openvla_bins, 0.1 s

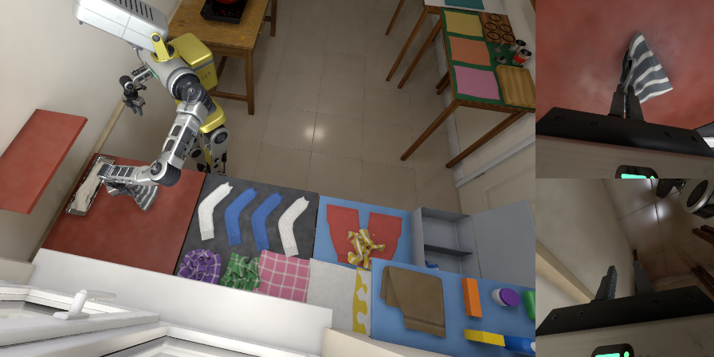R -766 -388 1531, -15 53 83, 93 36 -6, 29. L -630 69 1209, -1 43 90, 87 -43 22, 5. Base. Camera 1980, 2 -44 -90

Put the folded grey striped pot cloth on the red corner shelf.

128 128 128 128 128 128 68 128 124 123 127 122 123 0 128 128 128
